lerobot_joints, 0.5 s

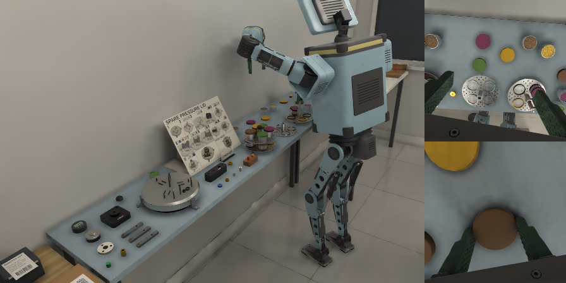R joints 89 37 -102 82 81 -66 22, 525 -230 15, 7 3 -100, 45 -89 1, 57. L joints 132 37 -108 94 -66 90 -119, 471 200 337, 0 0 -100, 14 -99 0, 110. Torso joints 503. Base. Camera -1194 1572 895, 77 -47 -43, -55 -83 -7
{"right_j1.pos": 89.3, "right_j2.pos": 36.8, "right_j3.pos": -101.9, "right_j4.pos": 82.0, "right_j5.pos": 80.6, "right_j6.pos": -66.1, "right_j7.pos": 21.9, "right_grip.pos": 52, "left_j1.pos": 132.2, "left_j2.pos": 36.8, "left_j3.pos": -108.3, "left_j4.pos": 93.9, "left_j5.pos": -65.7, "left_j6.pos": 89.9, "left_j7.pos": -118.6, "left_grip.pos": 100, "t1.pos": 503.1, "forward.pos": 0.0, "left.pos": 0.0, "turn_left.pos": 0.0}

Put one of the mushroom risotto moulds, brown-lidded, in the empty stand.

{"right_j1.pos": 95.1, "right_j2.pos": 36.0, "right_j3.pos": -98.3, "right_j4.pos": 86.5, "right_j5.pos": 83.4, "right_j6.pos": -74.0, "right_j7.pos": 23.9, "right_grip.pos": 42, "left_j1.pos": 132.1, "left_j2.pos": 36.8, "left_j3.pos": -108.3, "left_j4.pos": 93.9, "left_j5.pos": -65.7, "left_j6.pos": 89.9, "left_j7.pos": -118.7, "left_grip.pos": 100, "t1.pos": 503.1, "forward.pos": 0.2, "left.pos": 0.0, "turn_left.pos": 0.0}
